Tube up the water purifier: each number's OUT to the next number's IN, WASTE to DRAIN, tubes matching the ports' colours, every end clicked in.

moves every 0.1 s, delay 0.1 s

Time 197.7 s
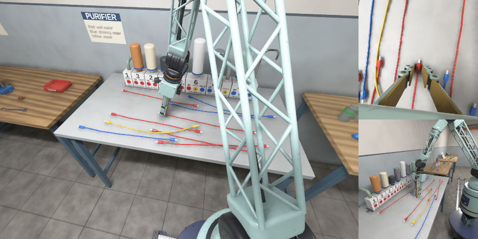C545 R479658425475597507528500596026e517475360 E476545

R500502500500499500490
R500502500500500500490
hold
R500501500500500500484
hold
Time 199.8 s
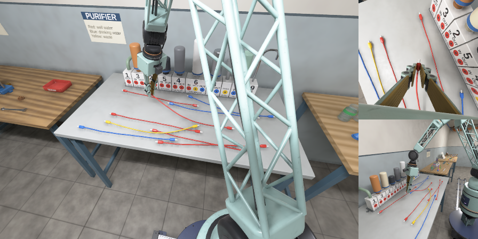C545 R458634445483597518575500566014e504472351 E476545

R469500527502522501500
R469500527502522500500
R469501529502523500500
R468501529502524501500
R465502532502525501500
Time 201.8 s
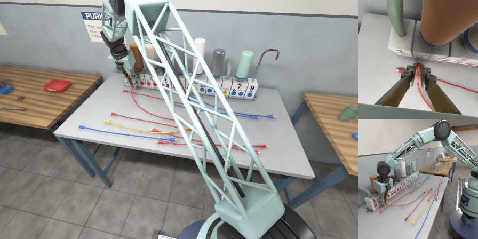C545 R423649488506597525598499480014e473513378 E476545

R502499508
R502500508
R502500507
hold
hold
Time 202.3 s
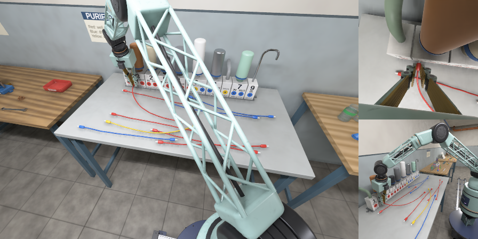C545 R424649491506597524598499480014e474515380 E476545

hold
R501500505
R502500507
R502500511503500500500
R503500513504500500500
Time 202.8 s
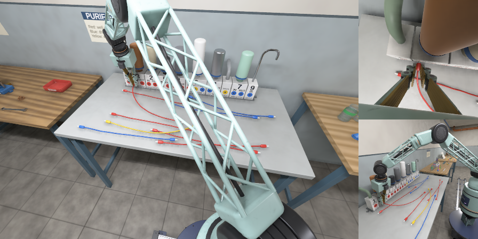C545 R424649492506597523598499480014e474516381 E476545

R503500515505500500500
R503500516
R502500513
hold
R501499508503500500500
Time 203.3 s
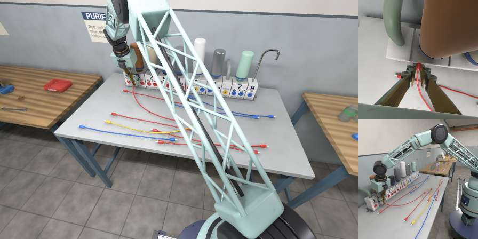C545 R425649494506597524598499480015e474517382 E476545

R501499504502500500500
R500499501501500500500
R501499498500500500500
R501499498
hold
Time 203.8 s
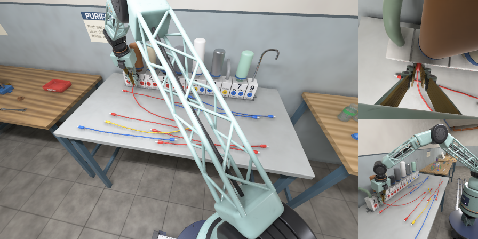C545 R424649493505597524598500480014e474516381 E476545

hold
R501500499
R501500500500500500512
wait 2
R500500500
R500498500
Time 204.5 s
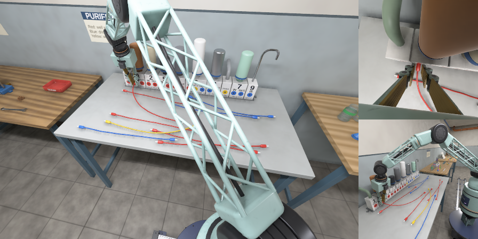C545 R424649493505597525598500480027e474516381 E476545

R499490497
R499479493500501500500
R504470484500504500500
R511469477500509499500
R521475469499515499500
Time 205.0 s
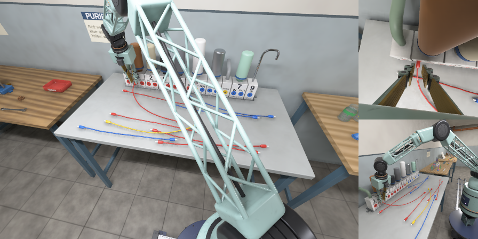C545 R425640488506597525597500476027e476506374 E476545

R529485464499521500500
R536493460499525500500
R538495458498526499500
R540499458498527498500
R541500458498528498500
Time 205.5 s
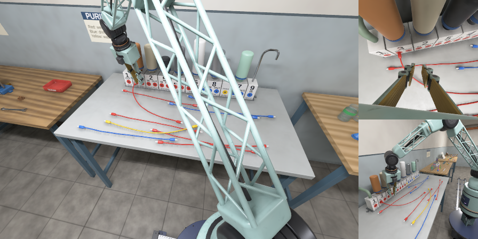C545 R442633468514597522579502439027e483489362 E476545

R541500458497529499500
R541500459497528499500
R541501459497528498500
R541501459497528498500
R541501459497528499500
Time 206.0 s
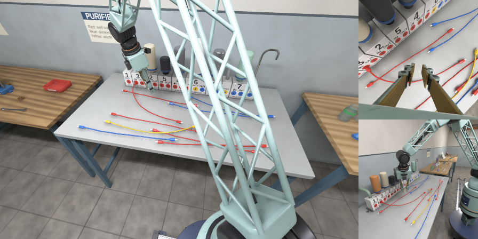C545 R464633445522597511539502408027e492478353 E476545

R541500458498528499500
R541500458498529499500
R541501459497528499500
R541503461497527499500
R539507462497526499500
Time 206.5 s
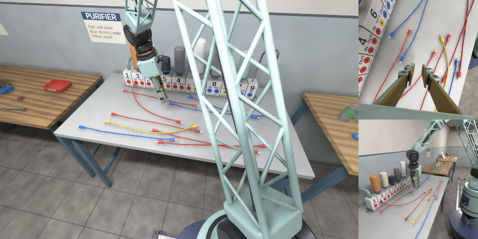C545 R485634422524597499488502401027e504469346 E476545

R533515467497523499500
R527522473497518499500
R516524485498511498500
R506520494
R500512499499501499500
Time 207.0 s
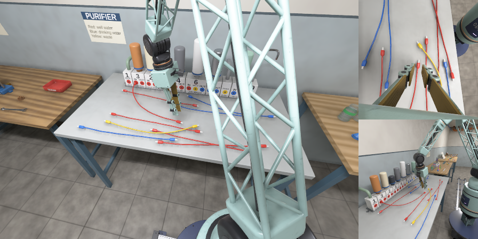C545 R499643409523597490457500410027e508470349 E476545

hold
hold
hold
R500510500
R500520500
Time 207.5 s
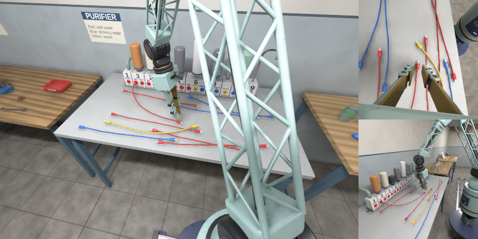C545 R499646409523597489457500410027e507472351 E476545

R500527501
R500525500
R500520500
R500512500
R500506500
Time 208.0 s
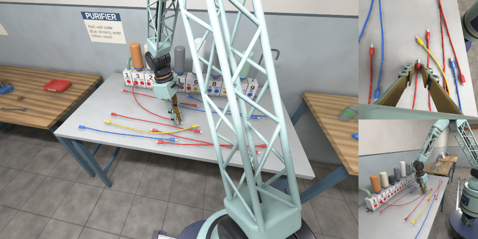C545 R499658409523597488457499410027e504478358 E476545

hold
R500501500500500500490
R500501501500500500473
hold
hold
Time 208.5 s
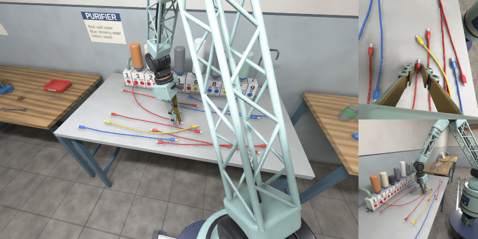C545 R499658409523597489457500410018e504478358 E476545

hold
R500500500
hold
hold
R500489500
R500477500
